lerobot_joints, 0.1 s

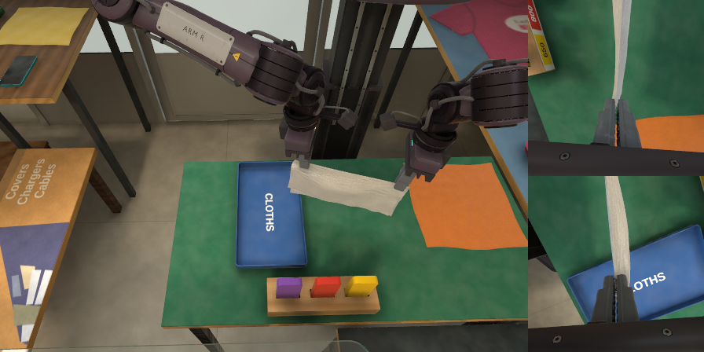R joints 20 55 -64 127 -69 -47 63, 240 -138 953, 4 14 -99, 97 -22 1, 2. L joints 46 38 -89 118 -70 -47 55, 283 62 950, 12 -12 -99, -96 22 -14, 2. Torso joints 926. Base. Camera 693 -198 1539, -57 -4 -82, -7 100 0
{"right_j1.pos": 19.5, "right_j2.pos": 55.1, "right_j3.pos": -64.0, "right_j4.pos": 127.4, "right_j5.pos": -68.6, "right_j6.pos": -47.0, "right_j7.pos": 62.6, "right_grip.pos": 2, "left_j1.pos": 46.5, "left_j2.pos": 37.5, "left_j3.pos": -89.5, "left_j4.pos": 118.2, "left_j5.pos": -69.7, "left_j6.pos": -47.1, "left_j7.pos": 55.3, "left_grip.pos": 2, "t1.pos": 926.1, "forward.pos": 0.0, "left.pos": 0.0, "turn_left.pos": 0.0}

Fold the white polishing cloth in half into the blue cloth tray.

{"right_j1.pos": 14.8, "right_j2.pos": 63.2, "right_j3.pos": -62.3, "right_j4.pos": 130.3, "right_j5.pos": -60.0, "right_j6.pos": -46.9, "right_j7.pos": 66.6, "right_grip.pos": 2, "left_j1.pos": 50.1, "left_j2.pos": 31.4, "left_j3.pos": -92.1, "left_j4.pos": 112.8, "left_j5.pos": -63.4, "left_j6.pos": -48.1, "left_j7.pos": 41.1, "left_grip.pos": 0, "t1.pos": 926.1, "forward.pos": 0.0, "left.pos": -0.1, "turn_left.pos": 0.0}
